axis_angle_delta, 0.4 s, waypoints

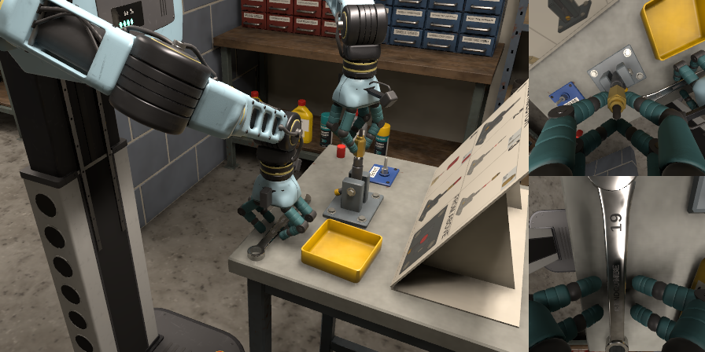R 366 12 -5, 0 0 -100, 100 -3 0, 29, tips 19 -22 109, 19 23 109, -19 23 109, -19 -23 109. L 460 160 144, 0 0 -100, -55 -83 0, 12, tips 19 14 130, 19 -15 130, -19 -6 127, -19 5 127. Base. Camera 682 -688 575, -38 77 -51, 90 43 -1

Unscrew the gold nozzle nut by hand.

right position: 0.0 0.0 0.0; gripper: 2.9; thumb: 0.0 -0.1 0.0; index: 0.0 0.1 0.0; middle: 0.0 0.1 -0.1; ring: 0.0 0.0 0.0
left position: -0.1 -1.9 0.1; rotation: 0.00 0.00 1.00 60.8; gripper: 0.0; thumb: 0.0 -1.8 -0.8; index: 0.0 2.9 -1.5; middle: 0.0 1.8 -1.0; ring: 0.0 -1.7 -1.0
base: 0.0 0.0 0.0
